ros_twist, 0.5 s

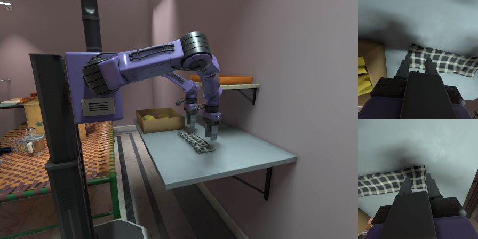R 529 -141 870, 0 0 -100, -1 -100 0, 41. L 531 94 869, 0 -1 -100, -1 -100 1, 41. Base. Camera 65 -902 1191, 35 90 -26, 93 -37 -1

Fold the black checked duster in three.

right_twist: {linear: {x: -0.004, y: 0.007, z: -0.002}, angular: {x: 0.00, y: 0.00, z: -0.35}}
right_gripper: {position: 0.041}
left_twist: {linear: {x: -0.003, y: -0.006, z: 0.000}, angular: {x: 0.00, y: 0.00, z: -0.35}}
left_gripper: {position: 0.041}
cmd_vel: {linear: {x: 0.000, y: 0.000}, angular: {z: 0.000}}
